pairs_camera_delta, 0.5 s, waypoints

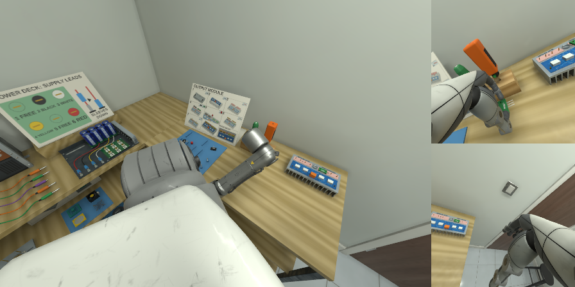R 472 106 255, 0 71 70, 89 -32 32, 104, tips 9 -10 133, 25 112 135, 7 113 135, -11 113 131. L 225 68 740, 9 71 69, -45 65 -61, 17, tips 16 -28 122, 18 -73 124, 7 -48 68, -11 -47 60. Base. Head 63 45. Camera 661, 0 -71 -70

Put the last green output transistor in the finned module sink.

R: position x=+0 y=+0 z=+0 rotation rx=+0.0 ry=+0.0 rz=+0.0 | L: position x=+116 y=+19 z=-21 rotation rx=-1.1 ry=+24.6 rz=+22.2 grip=-15 thumb thumb_x=+0 thumb_y=-10 thumb_z=-3 index index_x=+1 index_y=+10 index_z=-4 middle middle_x=+0 middle_y=+0 middle_z=+0 ring ring_x=+0 ring_y=+0 ring_z=+0 | base forward=+0 left=+0 turn_left=+0.0
